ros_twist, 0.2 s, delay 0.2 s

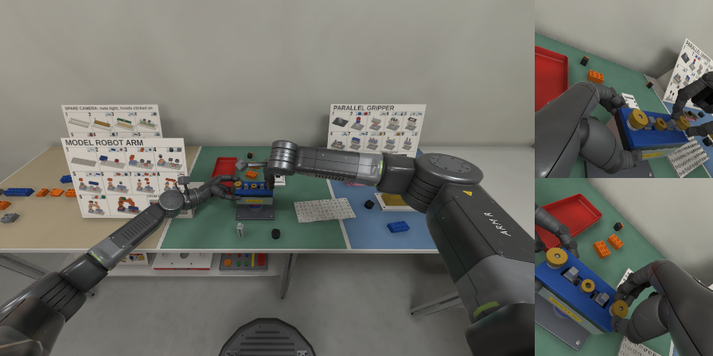R 527 -8 989, 0 0 -100, 99 13 0, 18, tips 14 29 124, 24 61 126, 6 62 125, -10 40 64, -22 39 58. L 527 104 954, 0 -94 -34, -100 1 0, 53, tips 15 -13 124, 24 -81 125, 6 -81 125, -10 -43 56, -22 -42 51. Base. Head 0 45. Camera 75 1 1471, 71 0 -71, 0 -100 0

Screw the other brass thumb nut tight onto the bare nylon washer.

right_twist: {linear: {x: 0.001, y: -0.001, z: 0.002}, angular: {x: -0.03, y: 0.00, z: -1.83}}
right_gripper: {position: 0.003}
right_thumb: {thumb_x: 0.006, thumb_y: 0.008, thumb_z: -0.002}
right_index: {index_x: 0.000, index_y: 0.000, index_z: 0.000}
right_middle: {middle_x: 0.000, middle_y: 0.000, middle_z: 0.000}
right_ring: {ring_x: 0.000, ring_y: -0.001, ring_z: -0.007}
right_little: {little_x: 0.003, little_y: 0.003, little_z: -0.008}
left_twist: {linear: {x: 0.000, y: 0.000, z: 0.000}, angular: {x: 0.00, y: 0.00, z: 0.00}}
left_gripper: {position: 0.038}
left_thumb: {thumb_x: 0.000, thumb_y: 0.000, thumb_z: 0.000}
left_index: {index_x: 0.000, index_y: 0.000, index_z: 0.000}
left_middle: {middle_x: 0.000, middle_y: 0.000, middle_z: 0.000}
left_ring: {ring_x: 0.000, ring_y: 0.000, ring_z: 0.000}
left_little: {little_x: 0.000, little_y: 0.000, little_z: 0.000}
cmd_vel: {linear: {x: 0.000, y: 0.000}, angular: {z: 0.00}}
head: {pan: 0.00, tilt: 0.00}
